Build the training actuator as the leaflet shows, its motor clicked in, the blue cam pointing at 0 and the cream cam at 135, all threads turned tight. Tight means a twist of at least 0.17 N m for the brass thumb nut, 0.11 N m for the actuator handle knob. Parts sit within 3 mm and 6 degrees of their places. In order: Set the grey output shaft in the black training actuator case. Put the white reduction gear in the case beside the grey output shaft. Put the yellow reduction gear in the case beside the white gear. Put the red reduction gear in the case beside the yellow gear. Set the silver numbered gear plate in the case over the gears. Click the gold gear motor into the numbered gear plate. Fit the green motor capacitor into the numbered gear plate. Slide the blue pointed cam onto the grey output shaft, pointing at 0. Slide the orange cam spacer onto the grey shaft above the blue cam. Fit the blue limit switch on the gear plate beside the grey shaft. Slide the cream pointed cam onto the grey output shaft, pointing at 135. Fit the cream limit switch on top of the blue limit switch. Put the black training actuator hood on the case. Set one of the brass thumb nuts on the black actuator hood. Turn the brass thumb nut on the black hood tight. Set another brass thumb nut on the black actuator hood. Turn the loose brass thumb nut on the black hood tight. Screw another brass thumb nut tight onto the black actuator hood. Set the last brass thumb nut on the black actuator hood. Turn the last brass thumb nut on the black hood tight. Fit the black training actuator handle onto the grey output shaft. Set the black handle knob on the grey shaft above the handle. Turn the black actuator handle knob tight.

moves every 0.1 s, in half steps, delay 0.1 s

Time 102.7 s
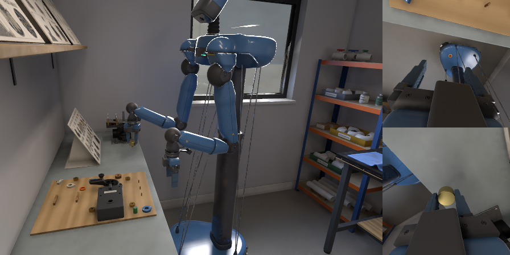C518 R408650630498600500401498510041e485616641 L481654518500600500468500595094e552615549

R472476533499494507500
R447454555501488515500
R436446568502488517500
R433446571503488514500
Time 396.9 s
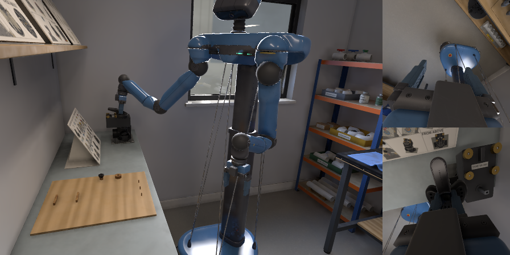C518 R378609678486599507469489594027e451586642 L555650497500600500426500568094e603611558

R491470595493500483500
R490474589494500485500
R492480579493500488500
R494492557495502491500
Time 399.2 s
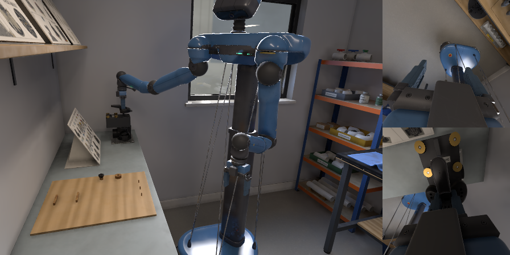C518 R375610703500600501469500595027e441562659 L555650497500600500426500568094e603611558

R500524500
R502528499
R500526500
R500520500
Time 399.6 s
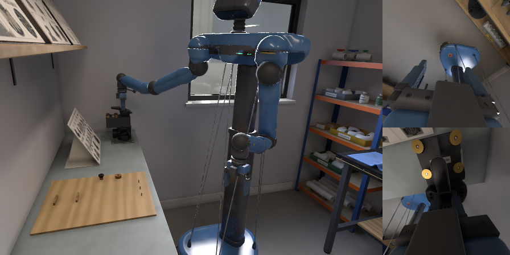C518 R375615703500600500469500595027e442563659 L555650497500600500426500568094e603611558

R500512500
R502506499
hold
hold
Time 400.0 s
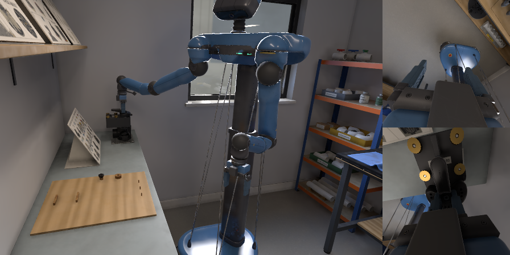C518 R375617703500600501469499595027e442563659 L555650497500600500426500568094e603611558

R500502500500500500510
R500502500500500500509
hold
hold
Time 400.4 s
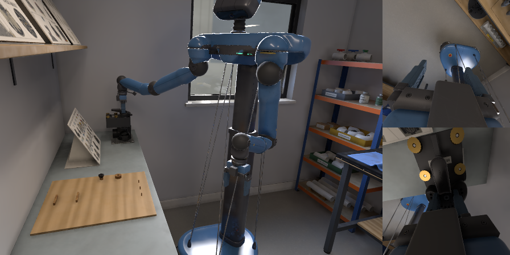C518 R375618703500600500469500595037e442563659 L555650497500600500426500568094e603611558

hold
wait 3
R500468500
R502440495502500499506
R504448464
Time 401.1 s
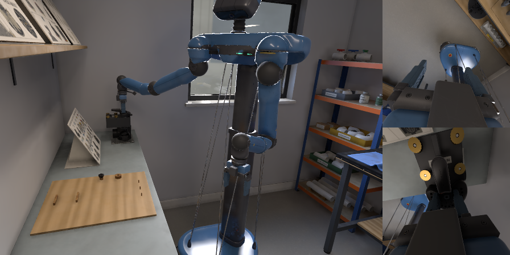C518 R375613703500600501469499595036e441563658 L555650497500600500426500568094e603611558

R506474429500500500500
R505502407502500504500
R505522398505500509500
R505532393505500513500
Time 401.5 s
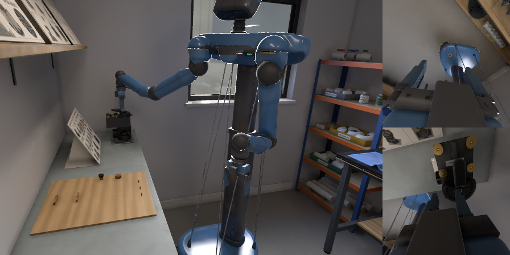C518 R376609687498600503469497595042e445578647 L555650497500600500426500568094e603611558

R506532395503500514500
R507532397501500511500
R506532395
R506532395498500501500
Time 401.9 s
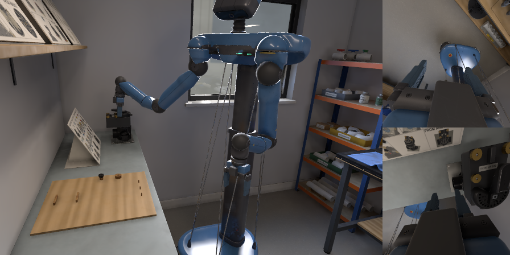C518 R377616664488599505469491595042e453591633 L555650497500600500426500568094e603611558

R506532395496500500500
R508532394
R509532393496500497500
R510530395495500494500
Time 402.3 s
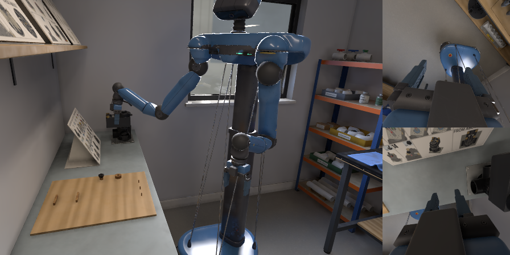C518 R379623640489599504469493595042e458597622 L555650497500600500426500568094e603611558

R509530396496500493500
R510532395497500490500
R510532395497500490500
R510530395497498490500
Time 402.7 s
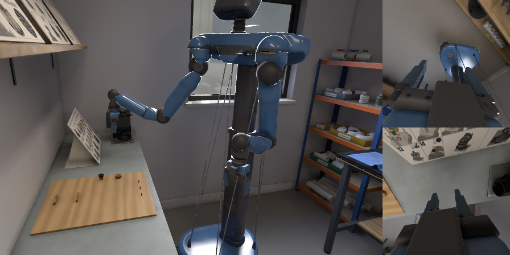C518 R381630617495600501469497595042e459599613 L555650497500600500426500568094e603611558

R510530395497498490500
R509530396499500494500
R507530397
R508530394
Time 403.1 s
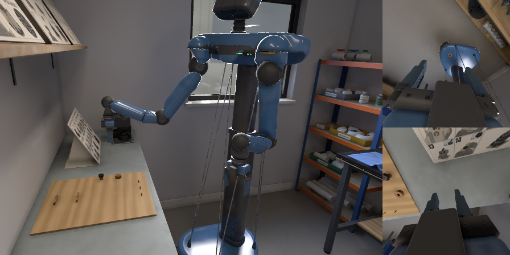C518 R383638594501600501469499595042e459598604 L555650497500600500426500568094e603611558

R508530394
R509530396498500501500
R507530397
R507530397
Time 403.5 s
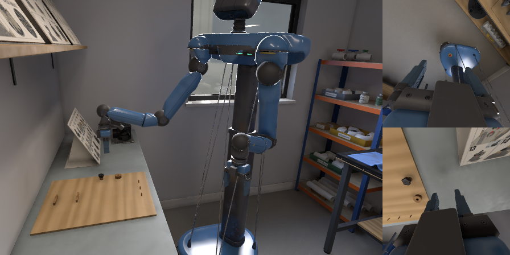C518 R385645570500600501469499595042e459596594 L555650497500600500426500568094e603611558

R506528400
R507530406
R506532418
R504530444
